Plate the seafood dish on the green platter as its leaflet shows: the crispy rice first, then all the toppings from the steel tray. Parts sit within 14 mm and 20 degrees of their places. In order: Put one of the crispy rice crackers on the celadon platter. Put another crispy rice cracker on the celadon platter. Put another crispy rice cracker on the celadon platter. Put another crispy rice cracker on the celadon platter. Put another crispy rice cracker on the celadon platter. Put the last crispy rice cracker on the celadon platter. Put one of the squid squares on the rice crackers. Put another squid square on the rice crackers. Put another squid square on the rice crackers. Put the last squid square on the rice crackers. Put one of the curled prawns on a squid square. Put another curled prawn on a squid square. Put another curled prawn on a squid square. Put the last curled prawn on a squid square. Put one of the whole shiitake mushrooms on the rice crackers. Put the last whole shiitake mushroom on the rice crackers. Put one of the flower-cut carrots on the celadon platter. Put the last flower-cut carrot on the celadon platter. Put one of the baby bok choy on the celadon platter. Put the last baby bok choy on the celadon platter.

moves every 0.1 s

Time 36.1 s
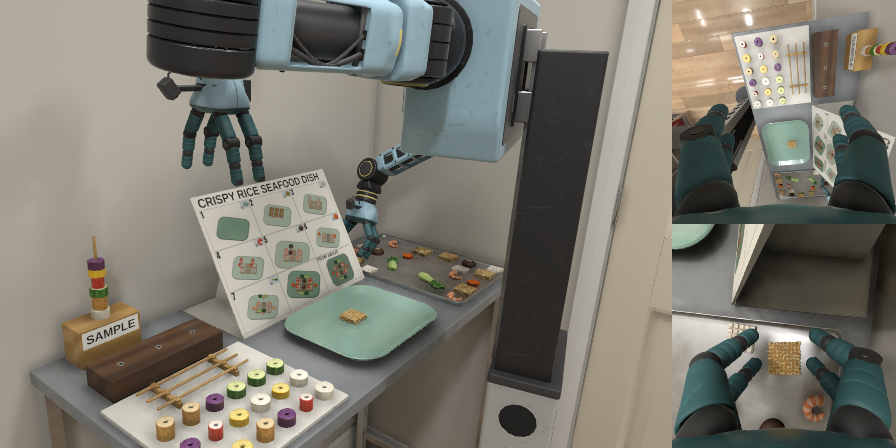C517 R515626599478590463415501552052t519466631i519534631m481534631r481466631e579534583 L459540447500600500430500571112t519566631i519434631m481434631r481566631e472492372

hold
hold
hold
hold
R500499498
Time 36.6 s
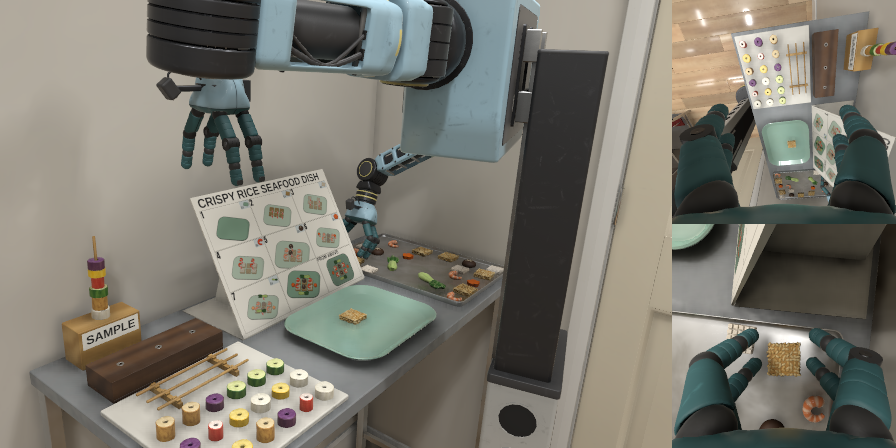C517 R515627599478590463414500552052t519466631i519534631m481534631r481466631e579534583 L459540447500600500430500571112t519566631i519434631m481434631r481566631e472492372

hold
hold
R501499499
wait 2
R500504499501500500500
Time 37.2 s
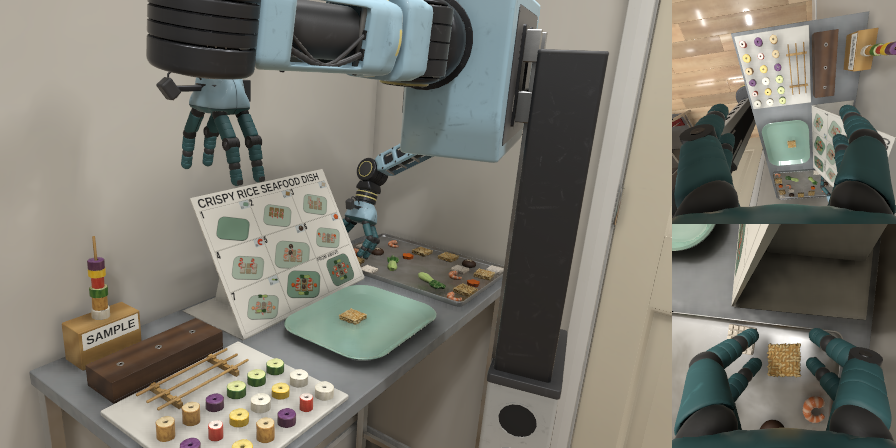C517 R515626599478590463414500552052t519466631i519534631m481534631r481466631e579533583 L459540447500600500430500571112t519566631i519434631m481434631r481566631e472492372

R500508498
R500511497
R500511498t500505500i500495500m500495500r500505500
R500509499
